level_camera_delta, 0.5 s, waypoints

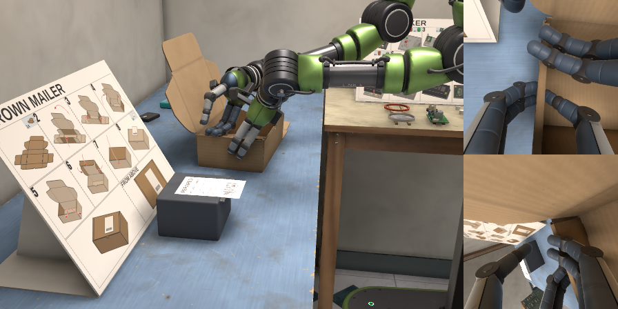R -51 345 1103, -51 61 -60, 40 79 46, 22, tips 0 -22 146, 12 18 146, -12 16 146. L 12 403 1097, -47 87 13, 28 1 96, 3, tips 0 9 141, 12 -11 144, -12 -11 144. Base. Camera 1252, 0 35 94, 100 1 0

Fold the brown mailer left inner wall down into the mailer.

R501513500500500499531t500500500i500525504m500538501 L502511499500500498497t500481489i500517493m500516493 B500500500
